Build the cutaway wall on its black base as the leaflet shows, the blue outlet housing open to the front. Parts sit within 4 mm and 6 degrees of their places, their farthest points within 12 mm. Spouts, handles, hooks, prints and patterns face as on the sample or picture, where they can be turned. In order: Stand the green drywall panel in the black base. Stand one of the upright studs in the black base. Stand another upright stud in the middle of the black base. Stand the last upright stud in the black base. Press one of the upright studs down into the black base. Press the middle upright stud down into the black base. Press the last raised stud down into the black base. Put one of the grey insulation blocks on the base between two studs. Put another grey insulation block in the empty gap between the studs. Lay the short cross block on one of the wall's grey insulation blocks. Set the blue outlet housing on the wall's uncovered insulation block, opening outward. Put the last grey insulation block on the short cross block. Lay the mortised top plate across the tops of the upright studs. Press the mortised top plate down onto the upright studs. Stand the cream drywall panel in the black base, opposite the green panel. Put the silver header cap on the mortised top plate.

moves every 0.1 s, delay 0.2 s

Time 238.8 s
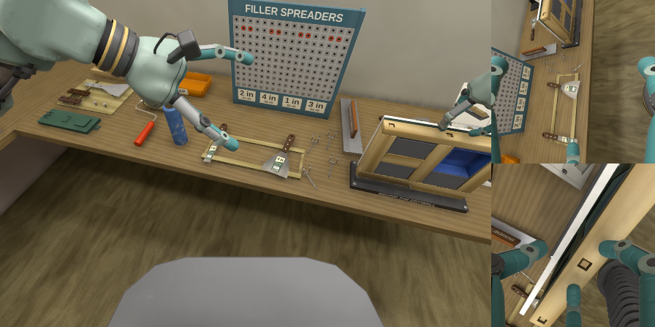C552 R636608366504599514473514405063t500461646i534520647m466520646e628560288 L490567332571567521520510403142t500582647i571459647m429459647e390565309 E500552

R469494500493501501500i495497500m504498500
R453492501490500502500t500505500i495497500m504498500
R445491502489500502500t500505500i495497500m504498500
R444493504491500502500t500505500i495497500m504498500
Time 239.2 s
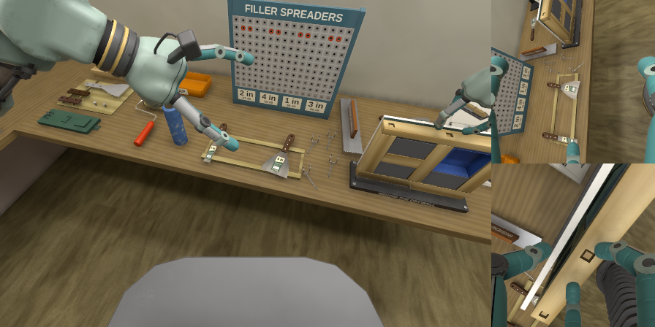C552 R631608366503599510473510404053t500465646i530517647m469518646e627559289 L490567332571567521520510402142t500582647i571459647m429459647e389565309 E500552

R448496506t500505500i495497500m504498500
R451500508497500501500t500505500i495497500m504498500
R454502510t500504500i495497500m504498500
R456503510t500505500i495497499m504498500
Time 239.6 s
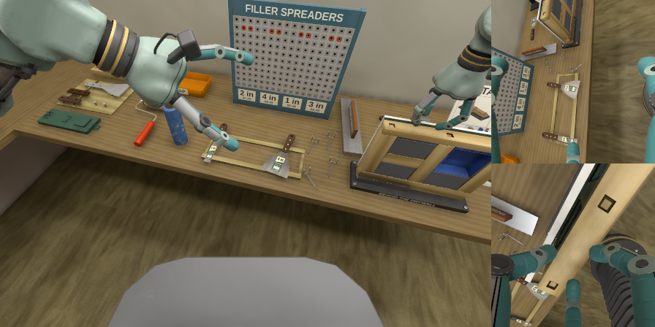C552 R615606368501600501473501404042t500472646i524514647m474515646e622557296 L490567332571567521520510402142t500582647i571459647m429459647e390565309 E500551

R461503510t500504500i495497499m504497500
R471504507t500504500i495497500m504497500
R483505503t500504500m504497500
R493506500t500504500i496498500m504498500
